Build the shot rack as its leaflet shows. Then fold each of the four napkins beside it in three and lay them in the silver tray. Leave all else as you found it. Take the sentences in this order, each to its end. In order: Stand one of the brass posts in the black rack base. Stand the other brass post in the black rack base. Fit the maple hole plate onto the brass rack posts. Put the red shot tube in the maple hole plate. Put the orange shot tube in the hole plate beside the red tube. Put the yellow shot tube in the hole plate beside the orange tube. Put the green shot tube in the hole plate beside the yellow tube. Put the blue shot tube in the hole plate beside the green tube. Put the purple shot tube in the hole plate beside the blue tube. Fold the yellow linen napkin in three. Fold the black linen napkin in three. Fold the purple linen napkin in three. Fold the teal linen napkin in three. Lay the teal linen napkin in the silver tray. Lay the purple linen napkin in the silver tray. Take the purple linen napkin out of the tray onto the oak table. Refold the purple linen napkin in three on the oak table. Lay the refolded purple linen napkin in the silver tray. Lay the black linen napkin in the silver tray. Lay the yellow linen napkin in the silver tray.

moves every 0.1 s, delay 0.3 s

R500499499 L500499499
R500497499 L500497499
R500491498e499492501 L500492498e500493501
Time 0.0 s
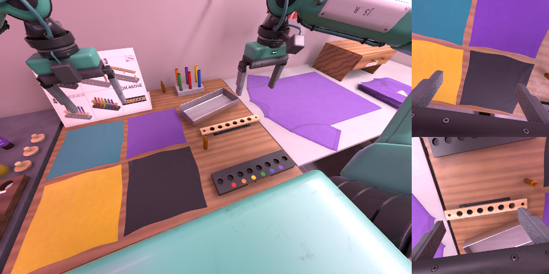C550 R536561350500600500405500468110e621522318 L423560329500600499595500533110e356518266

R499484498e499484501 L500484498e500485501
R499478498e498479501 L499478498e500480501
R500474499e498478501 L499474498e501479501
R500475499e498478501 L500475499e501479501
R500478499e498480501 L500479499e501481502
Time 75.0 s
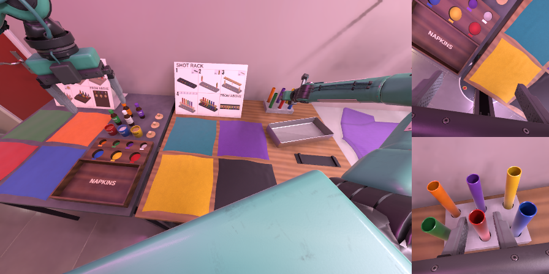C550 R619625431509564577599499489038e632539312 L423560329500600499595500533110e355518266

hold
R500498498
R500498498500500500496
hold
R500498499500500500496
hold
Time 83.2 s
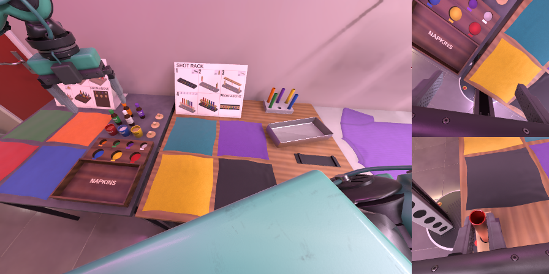C550 R593611277424565509511499599019e622487247 L423560330500600499595500533110e356518267

R500514499
R499513499
R499512499
R500509498e507510497
R500508498e507510493
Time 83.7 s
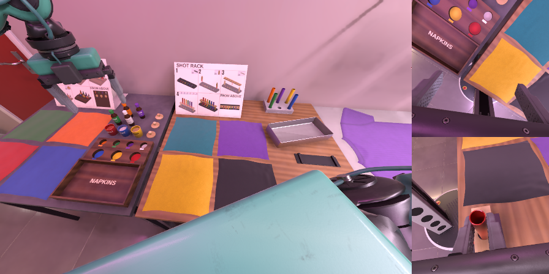C550 R593619277424564509511499599019e628493248 L423560330500600499595500533110e355518266

R499507499e506509496
R499506499
R500505499
R500504499
R500505499
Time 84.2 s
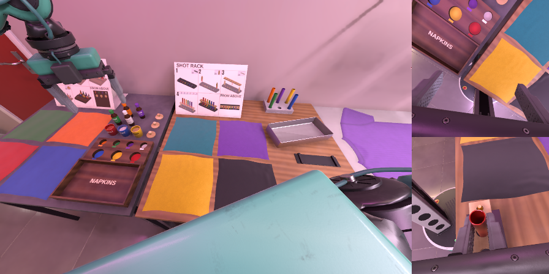C550 R593624277424564509511499599019e632499247 L423560330500600499595500533110e356518267

hold
hold
hold
R500502499
R500500499
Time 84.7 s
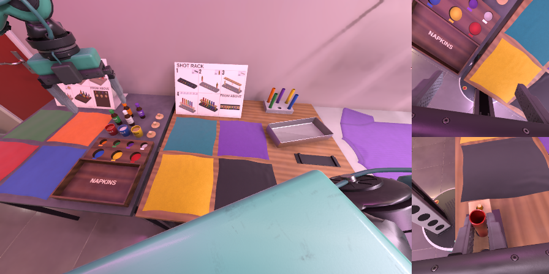C549 R593625277423564509511499599019e633500247 L423560330500600499595500533110e356518267

hold
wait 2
R500500499500500499518
hold
R500499499500500500500
hold
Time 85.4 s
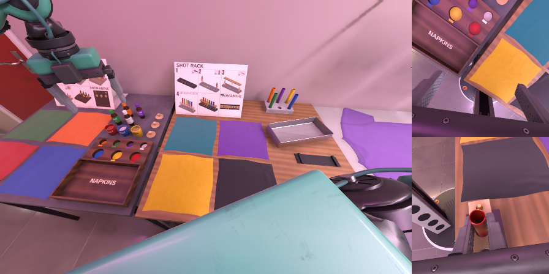C550 R593625277424564509511499599019e633500247 L423560330500600499595500533110e356518266

hold
hold
R503495498
R507489498
R513482498
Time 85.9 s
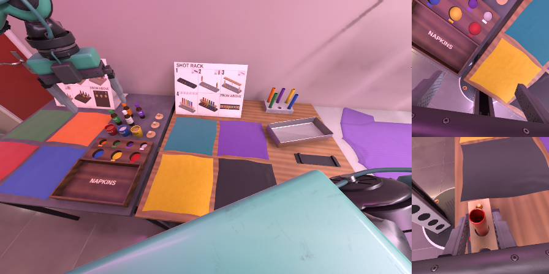C550 R593625277424564509511499599037e633500247 L423560330500600499595500533110e356518266

R517476501
R516475513
R514478527e492490508
R511482537e497495513
R508485541500501500500e501499513
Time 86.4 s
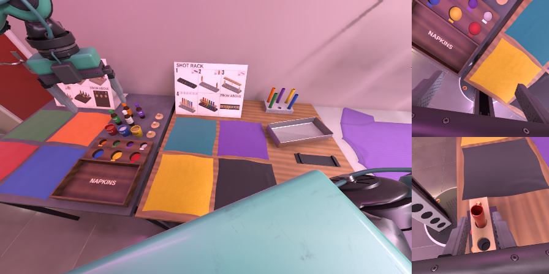C550 R599616278424564509511499599037e628494245 L423560330500600499595500533110e356518267

R508488542500504500500e503502512
R510489542500507500500e504504510
R512491543501511501500e505505508
R513492544501514500500
R514493545500516500500
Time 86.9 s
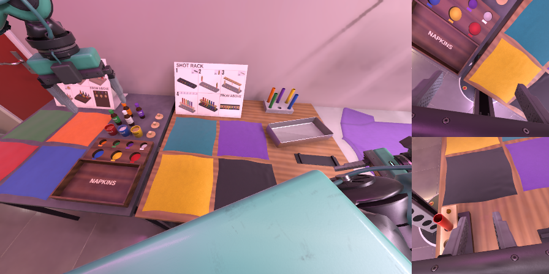C550 R606608299425565511514500599037e626491250 L423560330500600499595500533110e356518266

R514493545500516500500
R513493545501516500500
R511494545501517500500e504505510
R508495546500517500500
R505496546500517500500
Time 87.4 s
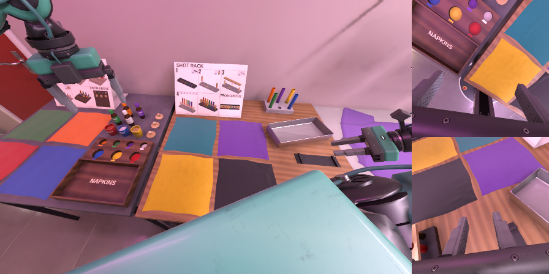C550 R613604321429564528537500593037e629494254 L423560330500600499595500533110e356518266

R502497546500517499500
R500498546500517499500e503506515
R497498546501517500500e503507517
R494499545501517500500
R492501544500517499500
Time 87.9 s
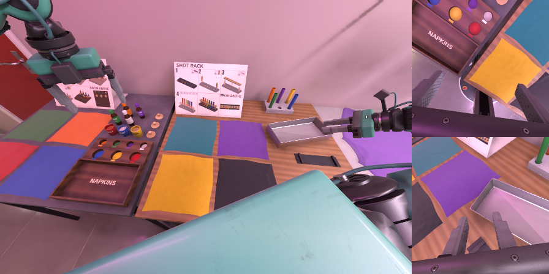C550 R617602350442565549565500576037e631497260 L423560329500600499595500533110e355518266

R490501544500517499500
R489501543500516499500
R489501543501516500500
R489502543501516500500
R489502542500516499500
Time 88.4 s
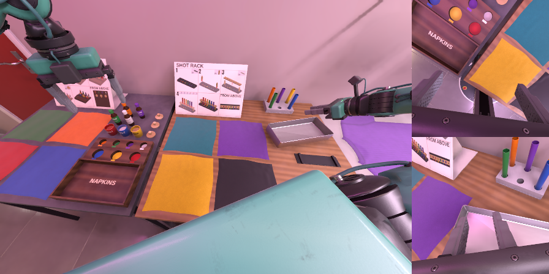C550 R614602375459565565585500553037e633502270 L423560329500600499595500533110e355518266

R489501542500516499500
R488501542500517499500
R489502542500516499500e494517536
R489503542501515500500e494521537
R491505541501515500500e491522538
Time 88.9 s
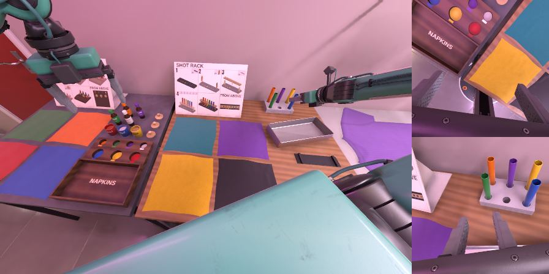C550 R608603399480565574597500526037e633508285 L423560329500600499595500533110e355518266

R493507541501514499500e487522540
R496513540500512499500e484522540
R498518539500509499500
R501522537501507499500
R502524535501505499500
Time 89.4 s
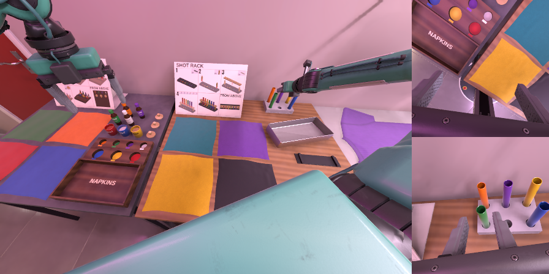C550 R604606423501564577600500499037e628517305 L423560329500600499595501533110e356518266

R503524530
R502521524
R502516517
R501510511
R501504504
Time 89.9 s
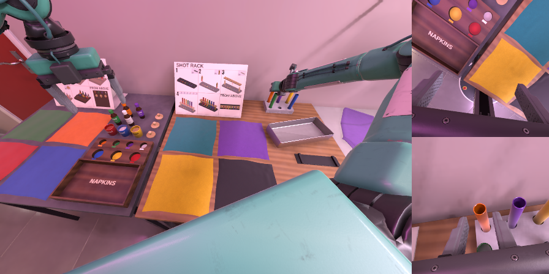C550 R605618443508564576599499490037e617527325 L423560329500600499595500533110e356518265

hold
R500498498
hold
hold
hold
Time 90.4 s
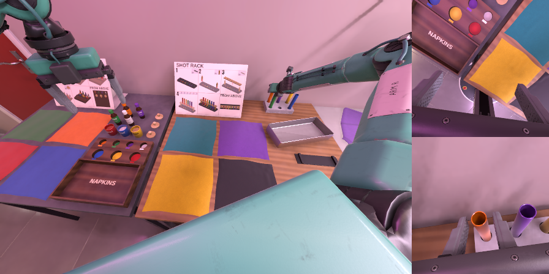C550 R606622447508564577599499490037e612531331 L423560329500600499595500533110e356518265

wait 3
R500498498500501500496
hold
R499498499500500500496
hold
R499498498501500500496
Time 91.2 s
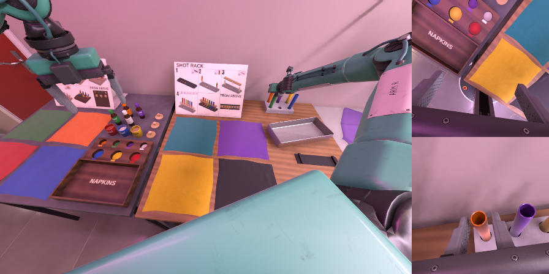C550 R606622447509564576599499489033e612531331 L423560329500600499595500533110e356518265

hold
R500499498500500500496
R499498499
R499498499500500500496
hold
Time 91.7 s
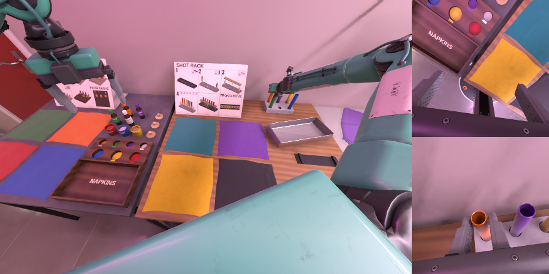C550 R606622447509563577599499489025e613532330 L423560329500600499595500533110e356518265

R500498498500500500496
hold
hold
hold
R499491499
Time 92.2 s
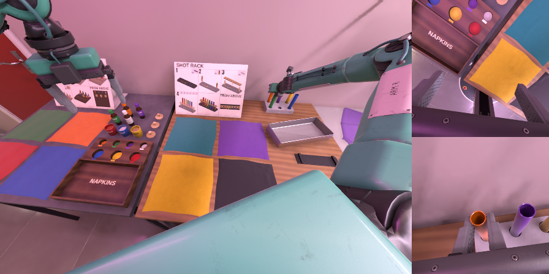C550 R606622447509564577599499489019e612531331 L423560329500600499595500533110e356518265

R499481499
R497470498
R493463497e484469499
R482463495e483469498
R473468490e487474496
R476477477500500499500e505483486
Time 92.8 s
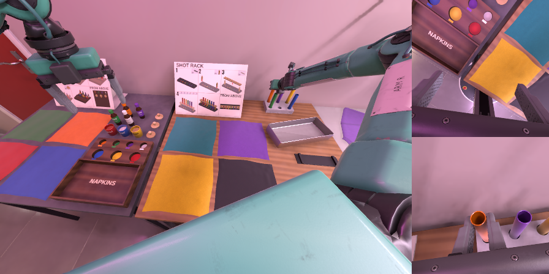C550 R605615447509564577599499489019e610525330 L423560329500600499595500533110e355518265

R485485463e522490476
R493490455e530496471
R497492453e530499469
R499493453500497500500e530501466
R502494453500494500500
